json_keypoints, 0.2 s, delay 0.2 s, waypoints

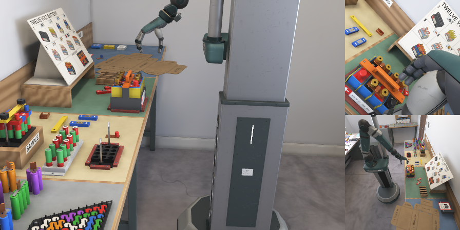R 20 428 1063, 0 0 -100, -6 100 0, 60, tips 15 10 124, 21 84 125, 4 84 125. Base. Camera -1615 323 1431, 93 0 -37, 2 -100 4
{"arm": {"points": [20.3, 427.6, 1182.7, 22.7, 388.4, 1062.5, 18.0, 467.9, 1062.9], "thumb": [14.8, 9.5, 124.4], "index": [21.0, 84.0, 125.2], "middle": [4.2, 84.3, 125.0]}, "base": [0.0, 0.0, 0.000]}

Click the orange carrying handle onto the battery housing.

{"done": true}
